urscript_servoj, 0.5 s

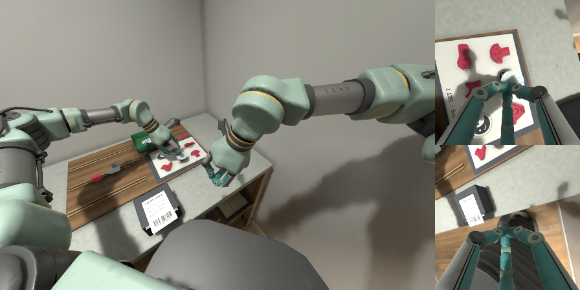R joints 110 11 -91 118 -98 77 -6, 336 97 200, -1 32 -95, 4 -95 -32, 0, tips 0 -9 147, 5 3 145, -8 1 147. L joints 98 65 -111 93 -82 69 -112, 508 335 65, 13 -46 -88, -37 -84 39, 0, tips 0 8 145, 5 -3 146, -5 -3 145. Torso joints 297. Base. Camera 106 26 539, 71 21 -67, 28 -96 0
servoj([1.9256, 0.1893, -1.5864, 2.0648, -1.7117, 1.3389, -0.1050]) # right
rq_move(255) # right
set_thumb([0.000, -0.009, 0.147]) # right
set_index([0.005, 0.003, 0.145]) # right
set_middle([-0.008, 0.001, 0.147]) # right
servoj([1.7163, 1.1413, -1.9287, 1.6230, -1.4270, 1.2095, -1.9536]) # left
rq_move(255) # left
set_thumb([0.000, 0.008, 0.145]) # left
set_index([0.005, -0.003, 0.146]) # left
set_middle([-0.005, -0.003, 0.145]) # left
set_torso([0.297])
set_base([0.000, 0.000, 0.0000])

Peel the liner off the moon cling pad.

servoj([1.9258, 0.1896, -1.5857, 2.0666, -1.7120, 1.3386, -0.1029]) # right
set_thumb([0.000, -0.005, 0.144]) # right
set_index([0.003, 0.000, 0.144]) # right
set_middle([-0.003, 0.001, 0.145]) # right
servoj([1.6841, 0.9838, -1.8975, 1.5349, -1.3995, 1.2250, -1.9986]) # left
rq_move(202) # left
set_thumb([0.000, -0.014, 0.131]) # left
set_index([-0.024, 0.013, 0.121]) # left
set_middle([0.023, 0.013, 0.121]) # left
set_base([0.002, -0.003, 0.0883])
